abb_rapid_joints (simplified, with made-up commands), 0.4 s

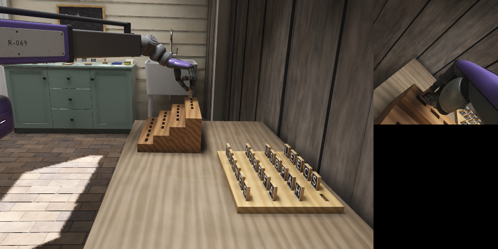R joints -61 88 302 -52 -68 67, 592 689 169, 30 -11 -95, 95 7 29, 4, tips 15 37 122, 21 57 122, 3 55 124, -9 31 78, -18 32 70. Torso joints 658. Base. Camera 526 -543 382, 5 96 -29, 100 -4 3
MoveAbsJ [-61.2,88.0,302.0,-52.2,-67.9,67.5], v10, fine, tool0;
g_MoveTo 3.9;
Set_thumb [15.1,37.1,122.4];
Set_index [21.2,56.7,121.6];
Set_middle [3.1,55.3,123.6];
Set_ring [-8.8,31.3,77.9];
Set_little [-18.3,32.2,70.2];
Set_torso [657.9];
Set_base [0.0,0.0,0.0];

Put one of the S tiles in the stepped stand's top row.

MoveAbsJ [-61.4,87.7,303.0,-52.0,-67.9,67.6], v20, fine, tool0;
g_MoveTo 0.0;
Set_thumb [14.6,45.0,119.6];
Set_index [21.0,54.1,121.1];
Set_middle [3.7,50.3,121.5];
Set_ring [-8.9,31.2,76.9];
Set_little [-17.9,32.5,70.9];
Set_base [-0.1,0.0,0.0];
